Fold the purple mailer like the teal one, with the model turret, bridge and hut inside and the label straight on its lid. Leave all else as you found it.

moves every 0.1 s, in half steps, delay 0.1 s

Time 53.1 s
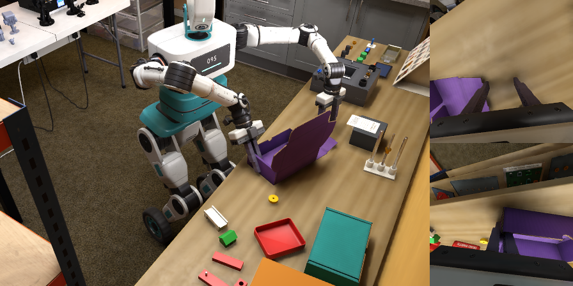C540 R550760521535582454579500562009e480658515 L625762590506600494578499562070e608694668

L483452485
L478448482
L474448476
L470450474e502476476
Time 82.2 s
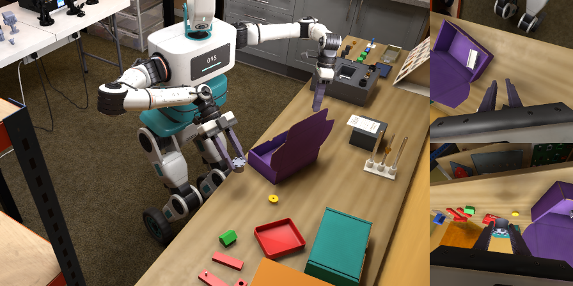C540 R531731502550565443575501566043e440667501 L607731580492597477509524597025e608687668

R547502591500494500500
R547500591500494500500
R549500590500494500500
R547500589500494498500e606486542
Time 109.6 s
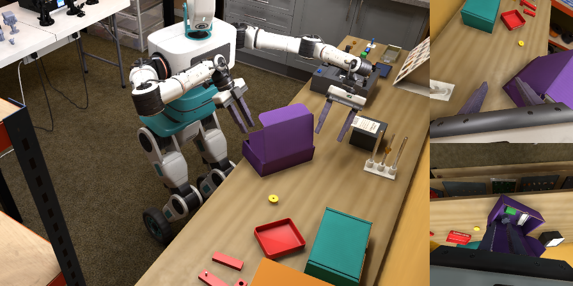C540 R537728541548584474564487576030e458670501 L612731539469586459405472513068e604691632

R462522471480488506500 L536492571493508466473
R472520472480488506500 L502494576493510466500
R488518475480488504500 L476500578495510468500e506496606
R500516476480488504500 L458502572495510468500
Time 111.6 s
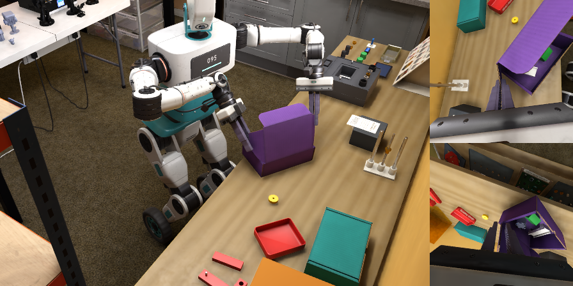C540 R542736525550575457544521587003e457673500 L601731554507588453407523529003e608689658

hold
hold
hold
hold
R506500500500508498500 L496500500498486504500
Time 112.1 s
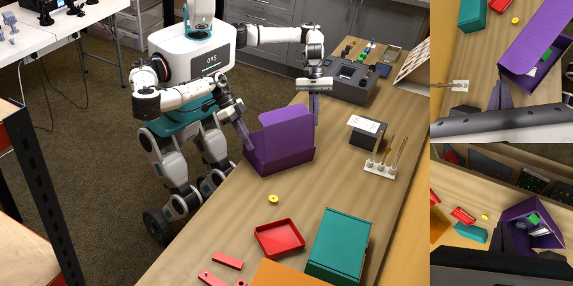C540 R542736525550575457544520588002e456673500 L601731554507588453407523529002e608689659

R512502497502514494500 L494500500496472506500
R516502495504516494500 L494502500497468508500
R517502491504518494500 L492502499497468508500
R517502491504518494500 L492502499497466508500
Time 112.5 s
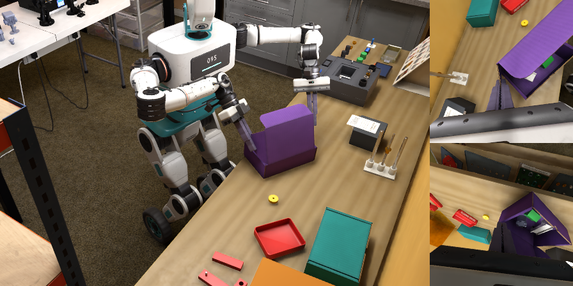C540 R544737524549574454553516583002e460674501 L600731554512587452402519509002e608689658

R517502491502516494500 L492502497495466508500
R517500491502516494500 L492500495495466508500
R517502491504516494500 L492500495495466508500
R519500488504516494500 L492500495495464508500
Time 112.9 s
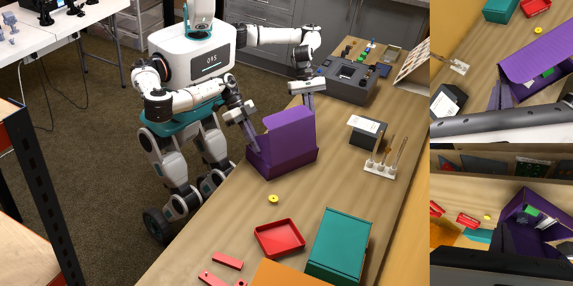C540 R548737522547573450564510576002e465675501 L598732554519586453402512483002e608689656

R519500488504516494500 L494500494495464508500
R519502490504516494500 L493500492494466506500
R517502491504516494500 L493500492494466506500
R517500491504516494500 L493498491494466506500
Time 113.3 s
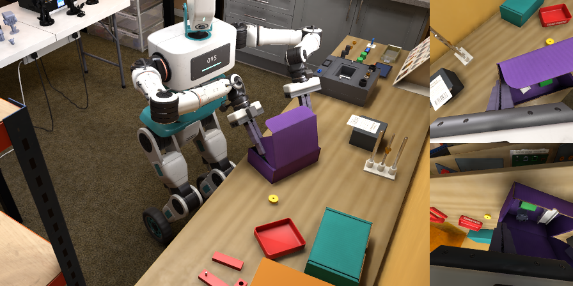C540 R552737520545572447573504568002e469677503 L597732552526586456410506457002e608689650

R517500491504516494500e521496508 L493498491495466508500e494490472
R517500491504518494500e523496510 L495500490495466508500
R513502493502518494500 L493500492492468507500
R506508498491512489500 L494508500486480495500
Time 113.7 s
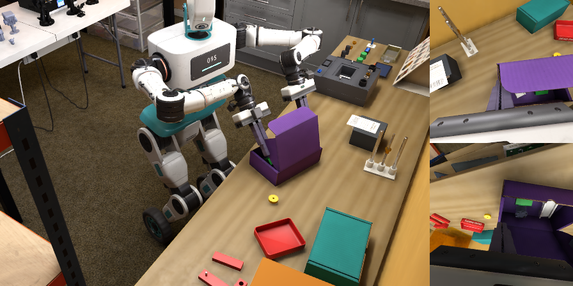C540 R557737518541572444582498557002e475678505 L595732550533586460425498434002e607688642

R496516502479504484500 L493516509479492484500
R492520505472500480500 L493520513474500480500
R492518505473500482500 L495520512476502480500
R494520502473500482500 L497522512478504478500
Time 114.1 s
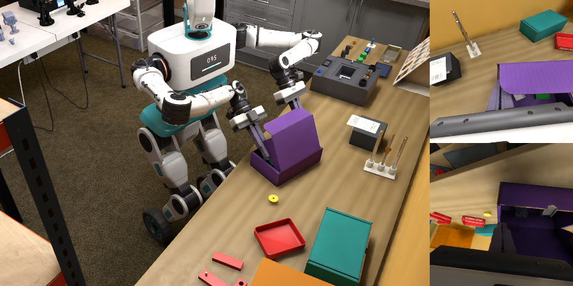C540 R556740519549557434582496558002e478681506 L594735551543574448426496433002e608692646

R494520500473498484500 L497522512478504478515
R494518500483498491500e521514510 L497514508487502487500
R496516498494500498500
R498514498
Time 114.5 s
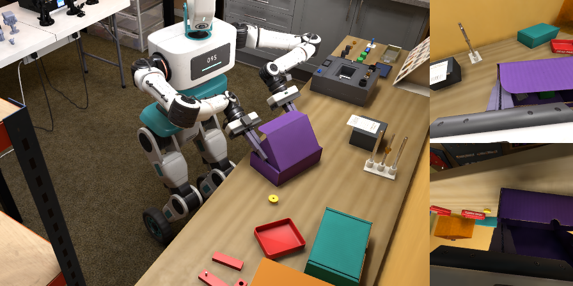C540 R555743519556541428580497560002e483685508 L593739553550561438424497435002e608698651

hold
hold
R498512500 L496500502
L482494522
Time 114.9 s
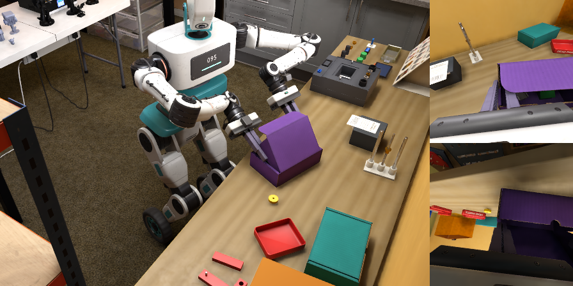C540 R555743519555541427580498560002e484685508 L593739553550561439424497435017e608698651

L471488544502502500500
L493484561506504506500
L523488562509506513500
L547492536514510521500
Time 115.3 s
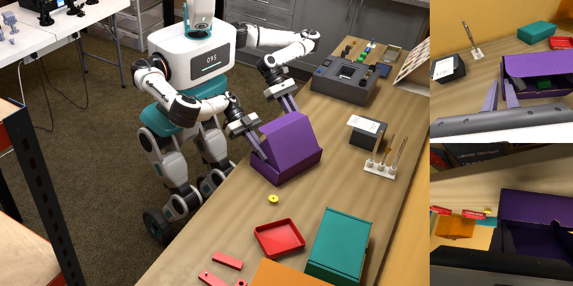C540 R555743519555541427580498560002e484686508 L591736565546565440422496437017e608695664

L556496504516514527500
Re500508500 L552496474516516529500e496476522
L545496458514518529500
L540496451512520527500
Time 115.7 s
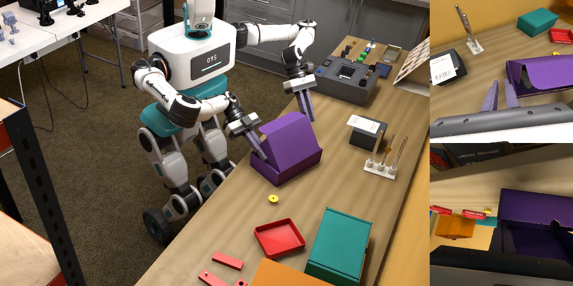C540 R555743519555541427580498560002e484686508 L602735563527578444418488444017e607691672

L540498453510520527500
L539500455510522527500
L539500455508524527540
L539498455506524526540
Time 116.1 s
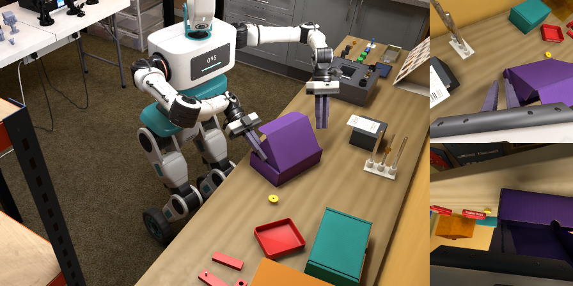C540 R555743519555541427580498559002e484686508 L611734551497586449414472458017e608691659

L535500455506524524540
L516500455504526524540
L494502452502526524540
L464502449500526522540
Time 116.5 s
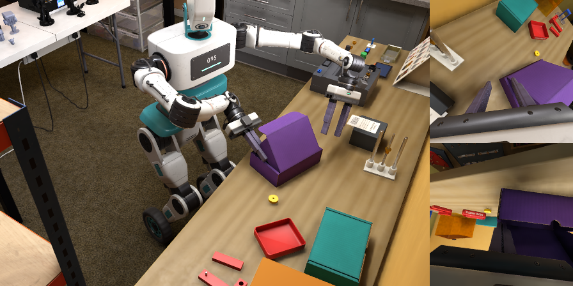C540 R555743519555541427580498559002e484686508 L615734543474585454413458472057e608692645

L440506447500526522540
L430506447498526522540
L428506448496526522540
L425504446497520516527
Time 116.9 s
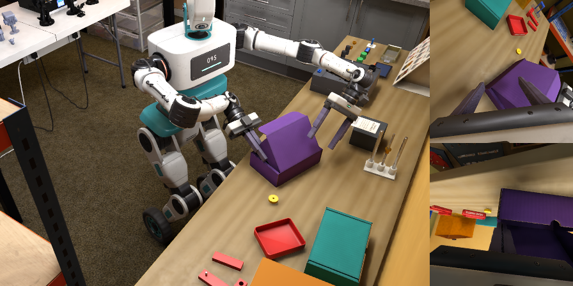C540 R555743519555541427580498559002e484686508 L599735530448576462419441493097e600694621

L424506446499514510500
L430506451498506506500
L439506459
L454508474
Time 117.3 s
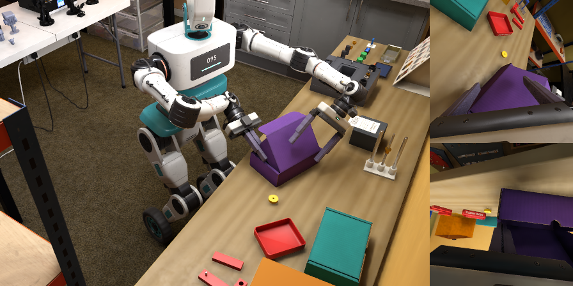C540 R555743519555541427580498559002e484686508 L585736521441573465423437498124e594695612

L465510489
L484508497
hold
L502502498500500500500
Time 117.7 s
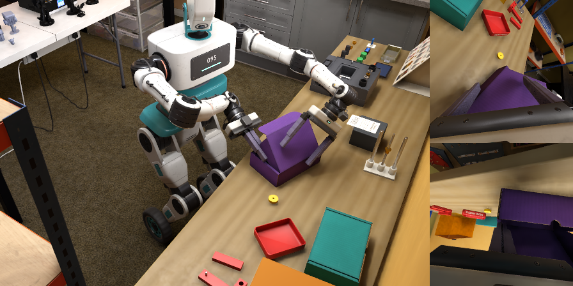C540 R555743519555541427580498560002e484686508 L579737518441573465422437498124e594697613

hold
R498512500502500500513
L500504498500504500500
L500506498500506502500
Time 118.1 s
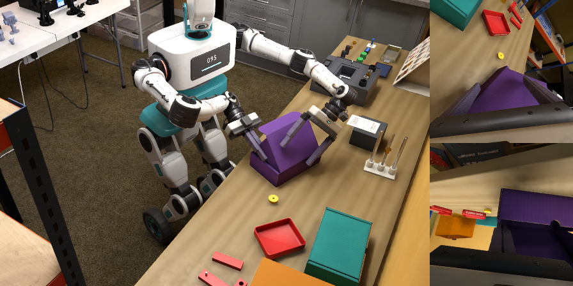C540 R555743519555541427580498559002e484686508 L579738518441573465422437499124e594697612

L498506500
L498506502
L498508502498502496500
L496508504495502492500
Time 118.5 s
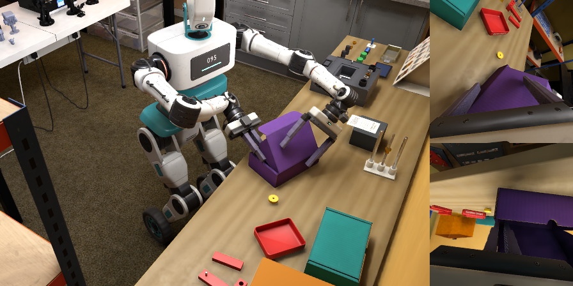C540 R555743519556540427580497560015e484686508 L579738518440572466423436500124e593697611

L496506504495504490500
L496504504493504491500
L496504502495502492500
L498506502498502494500
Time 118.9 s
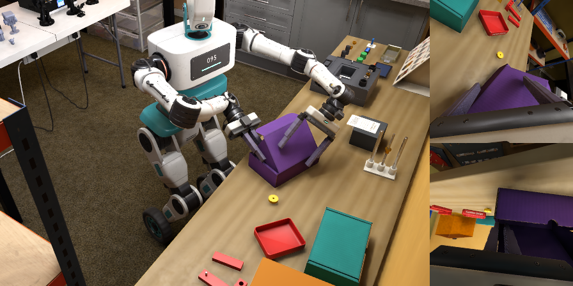C540 R555743519556539427580497560015e484686508 L578739519444574464419441504124e596698616

L500506500498502496500
L500504500
hold
hold
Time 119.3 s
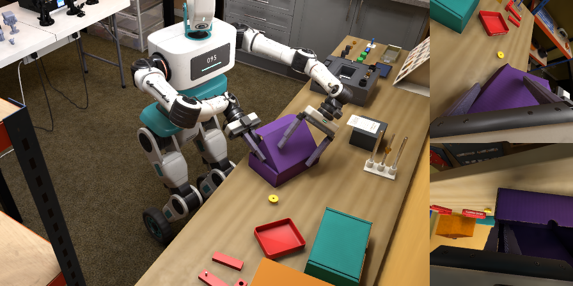C540 R555743519556539427580497560015e484686508 L578739519445575463418443505124e597698616

L496504500498502494500
R500512500 L492506501495502490500
R498504498502500502500
R498496498500500502514
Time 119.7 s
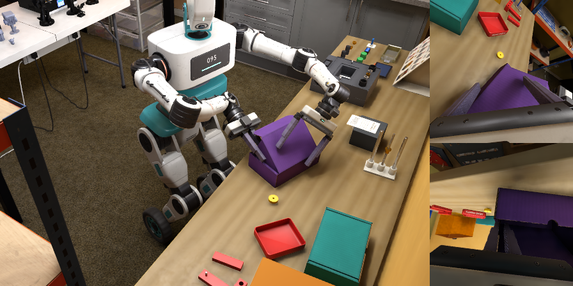C540 R555743519556540427580497560015e484686508 L577739519448576461416446507124e597699618

R496496496
R496498494500500502500
R494498494
R494500494498498502500
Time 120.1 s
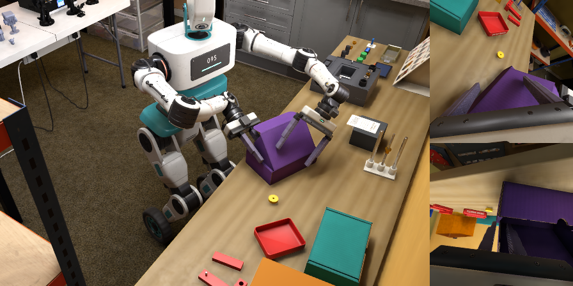C540 R554743518555540427580498560029e483686508 L577740519448576462416446507124e598699618

R494500496
R496500496
R498500496e500494502
R500500498498500502500
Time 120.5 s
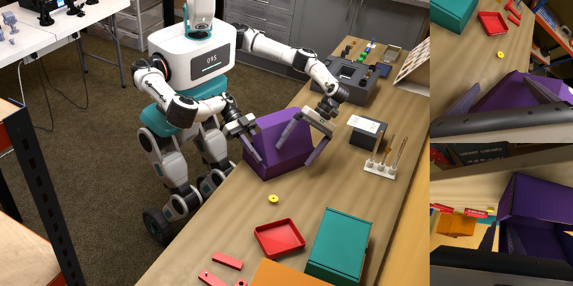C540 R553743517556540427580500560029e481685507 L577740519448576462416446507124e598699618

hold
R500500500500500500500
R498500502502500500500
R491498509507500508500
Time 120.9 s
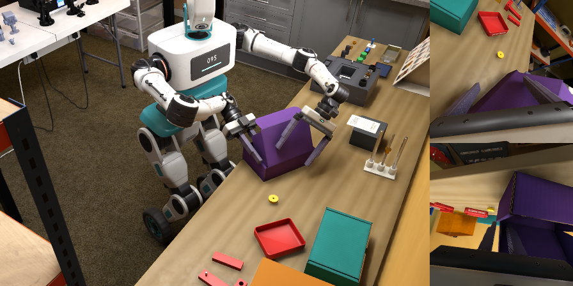C540 R553742517555539427580500560029e482684507 L577740519448576462416446507124e598699618

R483494517511498515500
R480490522513498517500
R479490520513500517471
R479490520514502519500
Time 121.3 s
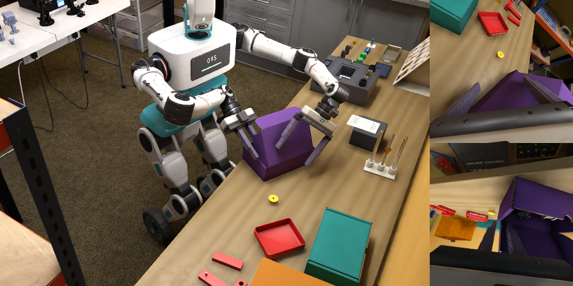C540 R549741521551551431579503561029e479682506 L577740519448576462416446507124e598699618

R481492520512504519500e502482504
R489494513507502511500e502484504
hold
hold
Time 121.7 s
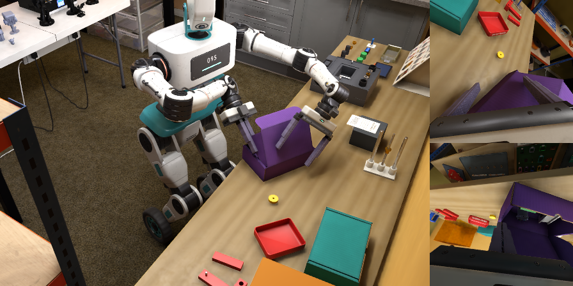C540 R546739524545561434579507561002e479678507 L577740519448576462416446507124e598699618

L504500500
L530492498500498496500
L560482495499496492500
L581476508499492486500
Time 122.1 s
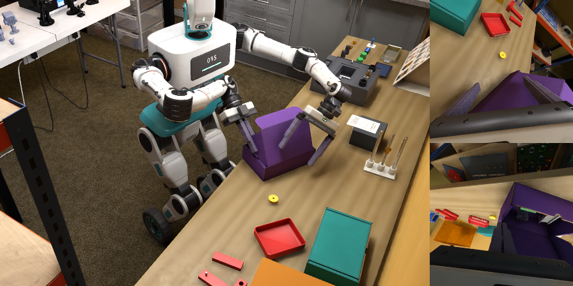C540 R546739524545561434579507561002e479678507 L583738519450578461415448506124e597696617

L590476527498488480460
L592480549496486476460
L585486563496486474460
L582488570496486474500
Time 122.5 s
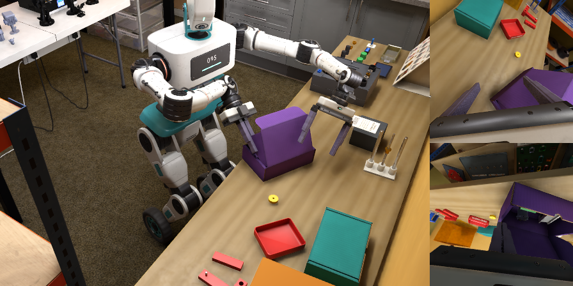C540 R546739524545561434579507561002e479678506 L600734526466583456408461500118e601693625

L576488574496486474460
L556492580496486472460e522488603
L529496588494488470460e515490615
L493500591493488468460e505494620
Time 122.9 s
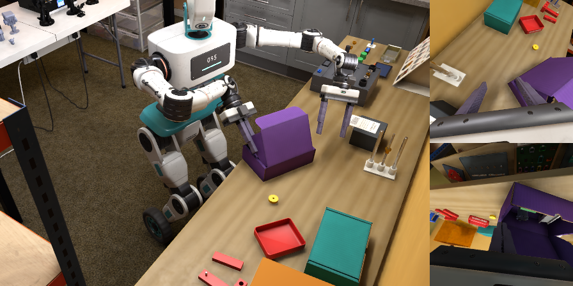C540 R546739524545561434579507561002e479678506 L615732546492586449402484489065e608690653

L465504589493490468465e495494615
Re500502500 L448506578492492471500e488498597
L441510567492494473500
L436514533494496478500
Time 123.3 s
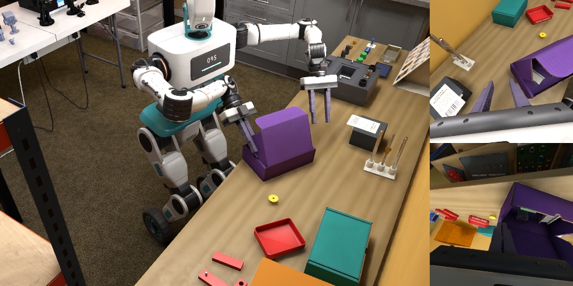C540 R546739524545561434579507561002e479678506 L606733563516581443402507482044e606690675

L436518499497496484500
L446518482499498490500
L461514483500500494500
L477506490
